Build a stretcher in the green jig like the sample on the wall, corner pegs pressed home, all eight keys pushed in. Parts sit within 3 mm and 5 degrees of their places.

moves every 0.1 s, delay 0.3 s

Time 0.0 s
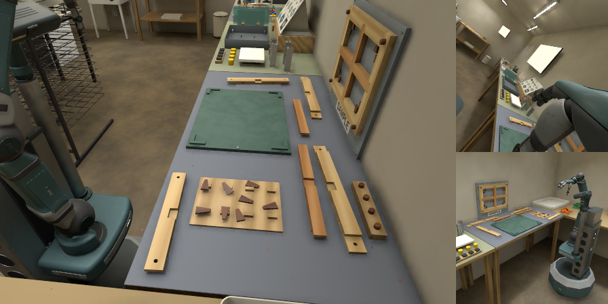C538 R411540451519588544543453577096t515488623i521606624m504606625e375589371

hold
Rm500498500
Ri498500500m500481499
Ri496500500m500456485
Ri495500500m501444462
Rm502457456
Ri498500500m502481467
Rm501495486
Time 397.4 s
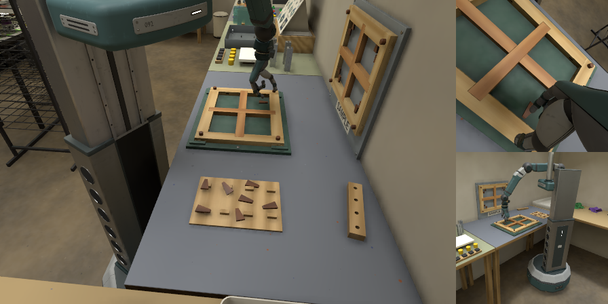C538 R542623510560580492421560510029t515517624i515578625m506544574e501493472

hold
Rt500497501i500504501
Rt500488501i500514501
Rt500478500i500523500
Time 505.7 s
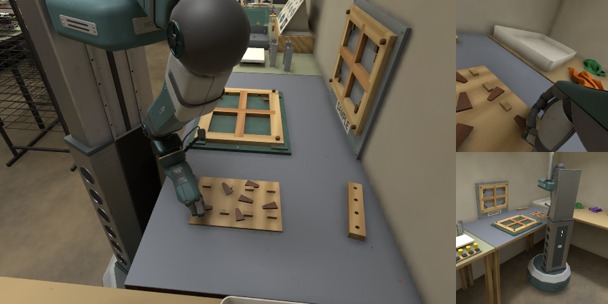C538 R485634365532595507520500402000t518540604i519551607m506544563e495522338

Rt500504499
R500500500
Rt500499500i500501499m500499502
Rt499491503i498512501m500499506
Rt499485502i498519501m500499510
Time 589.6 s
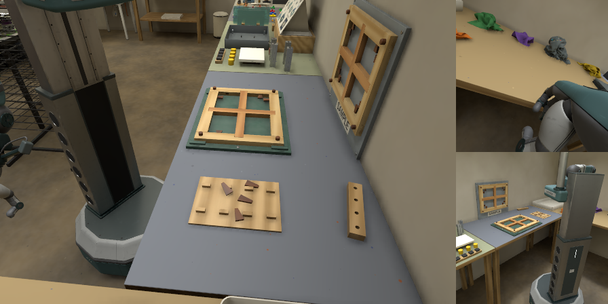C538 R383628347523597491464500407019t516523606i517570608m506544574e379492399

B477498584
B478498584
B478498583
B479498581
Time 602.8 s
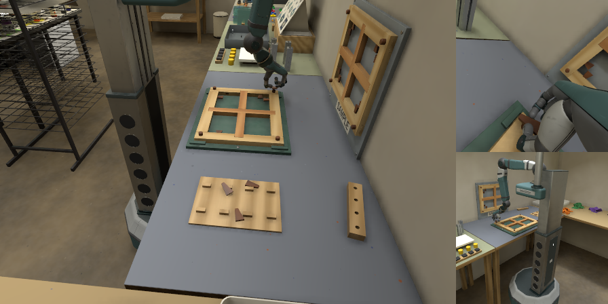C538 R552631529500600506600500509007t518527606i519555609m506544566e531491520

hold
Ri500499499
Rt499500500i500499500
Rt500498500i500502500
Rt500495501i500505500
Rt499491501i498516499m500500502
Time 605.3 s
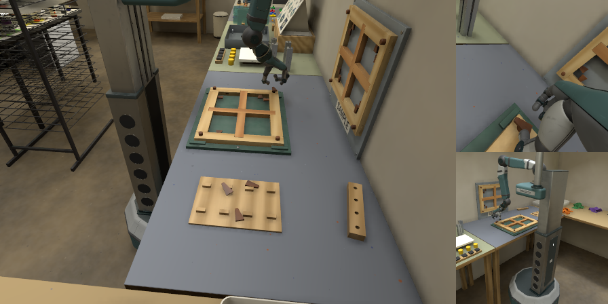C538 R550625528500600506600500509038t518512619i515587621m506544574e530485520

Rt498497499i500503499
hold
hold
R499504502501501501500t500516501i500489501
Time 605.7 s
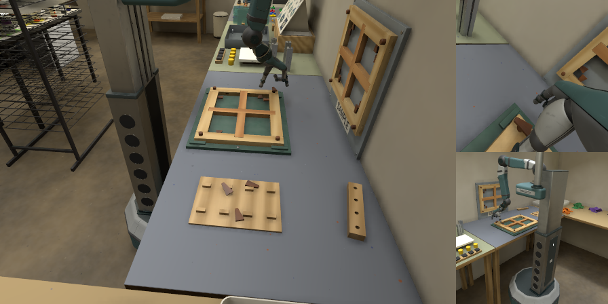C538 R550625528500600506600500509070t516489623i516605624m506544574e530485520

R498507503502502501500i500489502
R499508503t500515501i500487501
R500507501501501500500t500512500i500488500
Rt500513500i500489500
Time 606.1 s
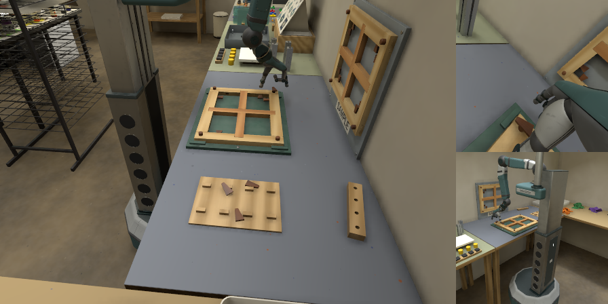C538 R550627529499600508600501508055t516500625i515596625m506544574e531486521

Rt500513500i500489500
R500500500t500511500i500488500
Rt500509500i500488500
Rt500508500i500488500
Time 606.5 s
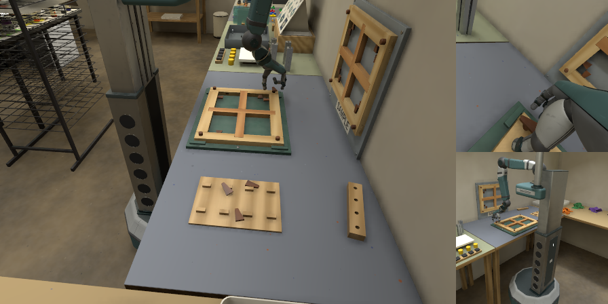C538 R550628530499600508600501507034t516514625i515583626m506544574e531488521

Rt500500499i500497500
R500500500t500505499i500493499m500500498
Rt500499500i500498500m499500500
Rt500504500i500494499m500500499
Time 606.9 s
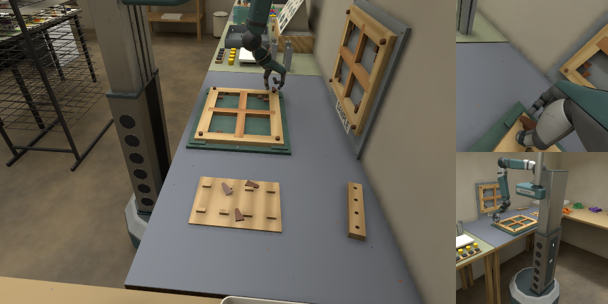C538 R550629530499600508600501507019t515523624i515570626m506544574e531488521

Ri500498500m500500501
Rt500504500i500496500
Rt500504500i500497500
Ri500496500
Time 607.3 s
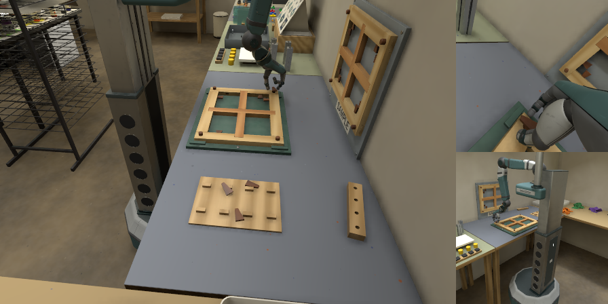C538 R550629530499600508600501507015t516525624i515567625m506544573e531488521

Rt499504500i500496500
Rt499504500i500496500
Ri500496500
Rt500504500i500496500
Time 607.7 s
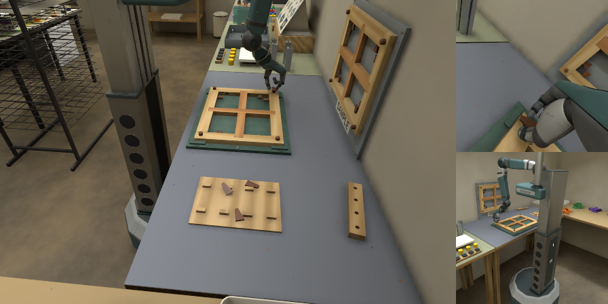C538 R550629530499600508600501507009t516529624i516562625m506544574e531488521

Rt500504500i500496500
Rt501500500i500499500
Rm500500499
Rt500500499
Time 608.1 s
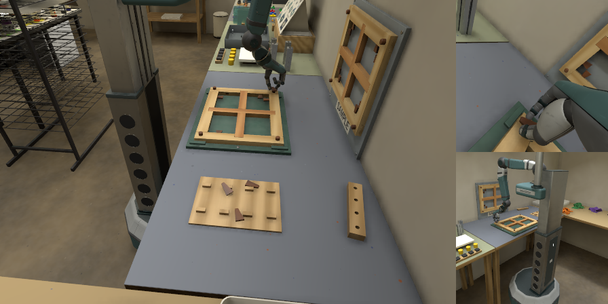C538 R550629530499600508600501507004t515533624i516559626m506544574e531488521

Rt500502499i501498499
Rm500500499
Ri500498500
Rt500502500
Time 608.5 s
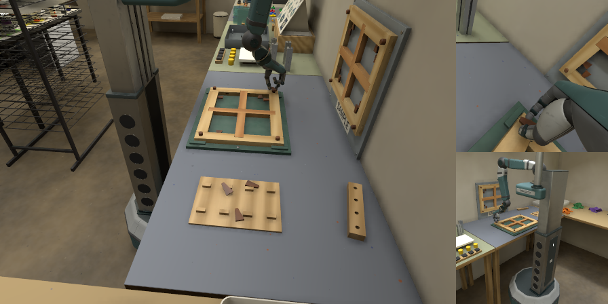C538 R550629530499600508600501507004t515532624i516559626m506544573e531488521

R500497500
R500491500
R495489499
R486492497501501500500
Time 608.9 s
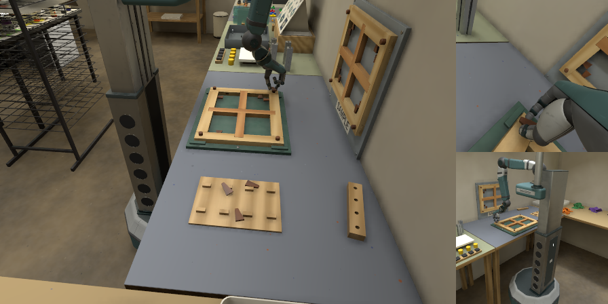C538 R550628530499600508600501507004t515532624i516558626m506544573e531488521

R471497495503504500500
R454503492505506500500
R441507490506507500500
R436508489506507500500
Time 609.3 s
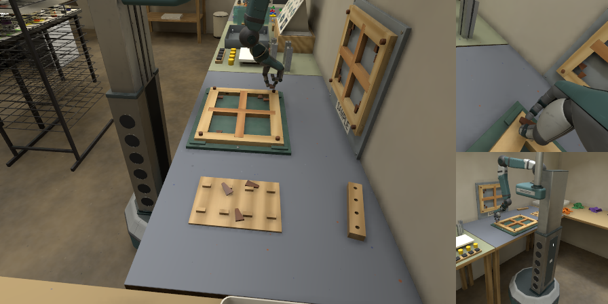C538 R544625529499599510600500505004t515532624i516559626m506544573e530486521

R435509489507508500500
R435509489507508500500
R445511490505506500500
R461513493504504500500
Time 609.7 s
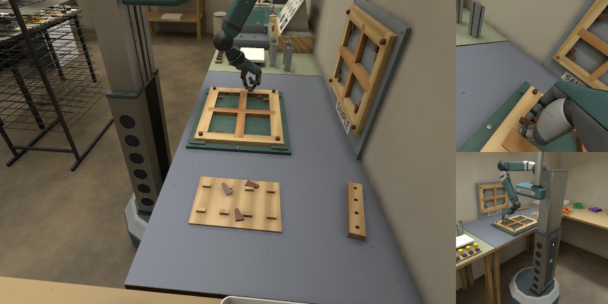C538 R518628525501598519600500494004t515532624i516559626m506544573e531500522

R478514497
R492511499
R499507500
hold
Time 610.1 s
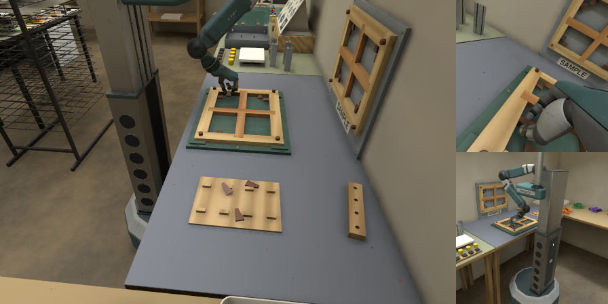C538 R500633523503597525599500487004t515532624i516558626m506544573e528517522

hold
hold
hold
R500500501
R500501502
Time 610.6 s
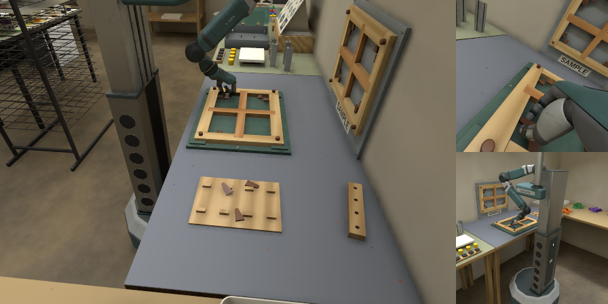C538 R500635523503597525599500487004t515532624i516558626m506544573e528519522

R500501502500499500500
hold
hold
hold
R500501501
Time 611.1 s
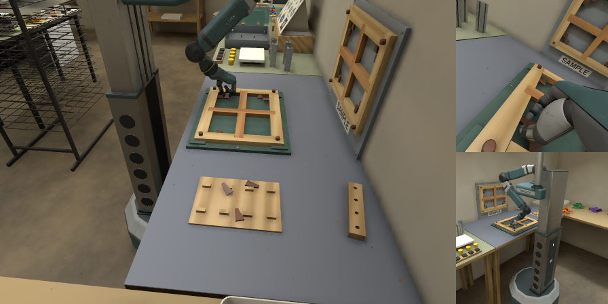C538 R500635524503597526599500488004t515532624i516558626m506544573e527519523

hold
R500501501
hold
R500501501
hold
hold
R500501501500499500500
hold
R500501501
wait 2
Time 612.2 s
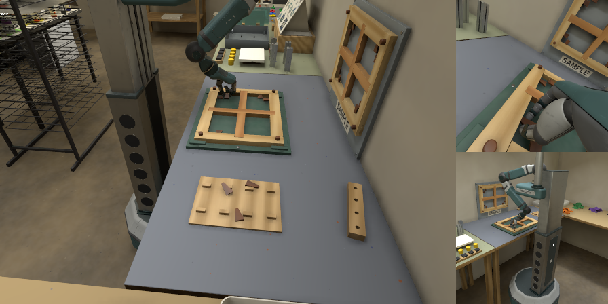C538 R500635524503597525599500489004t515532624i516558626m506544573e527519523

Rt500501500
Ri500499500
Rt500499500i500501500
Rt500496500i500504500
Rt500494500i499506500
Rt500492500i499510499m500500501
Rt500492500i499510499
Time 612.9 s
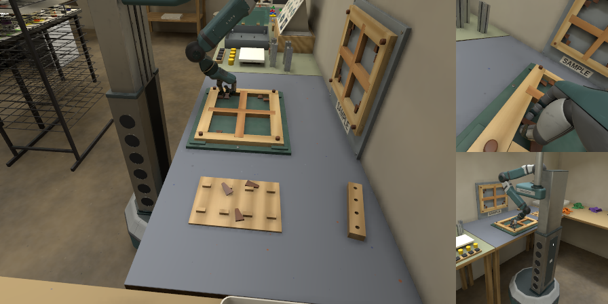C538 R500635524503597526599500489004t515532624i516559626m506544573e527519523

Rt500493500i499508499
R500499500t500494500i500501500m500500501
R500491500i500498501
R500484500501501501500t500501501i500497501
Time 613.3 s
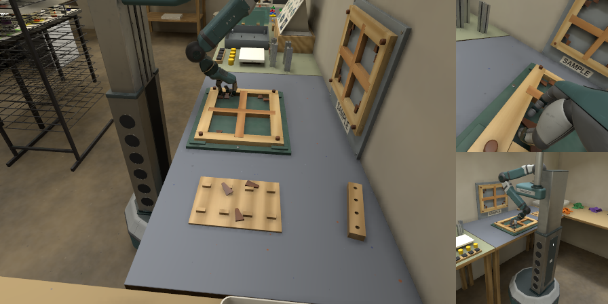C538 R500635524503597526599500489016t515525624i515569625m506544574e527519524

R501484498504508505500t500505500
R501490497507515510500
R501495496509520513500t500504500
R501497496510523514500
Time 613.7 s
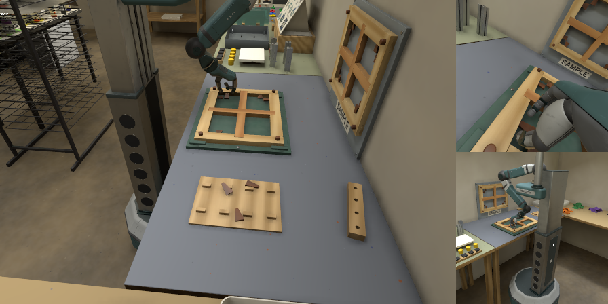C538 R500630524501596528599504485017t515523624i515567626m507544574e529513523

R500498496510524515500
R500498496509525515500
R501498495508525514500
R500498495507526514500
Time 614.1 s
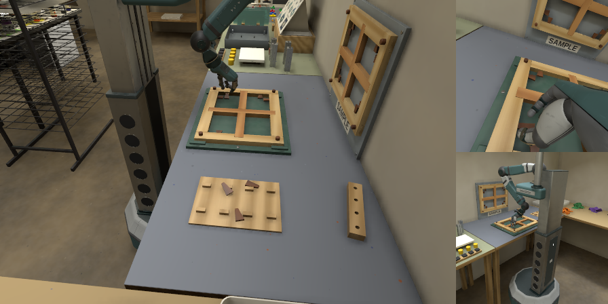C538 R500628523494590543586527457013t515527624i515567626m507544574e531505520

R500498495506526514500
R500497496505526514500
R499497496504526514500
R499497496503527514500
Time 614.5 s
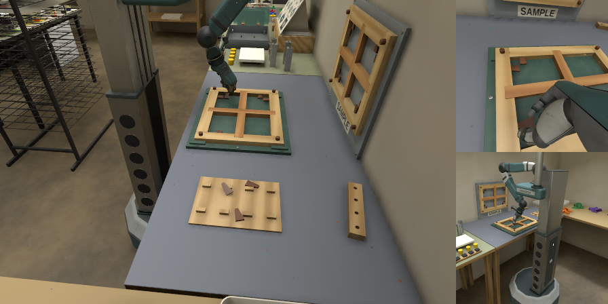C538 R500627522495583556557548433013t515527624i515567626m507544574e532497518

R499497496502526514500
R499497496500524513500
R499498497500519510500
R500499498499514507500
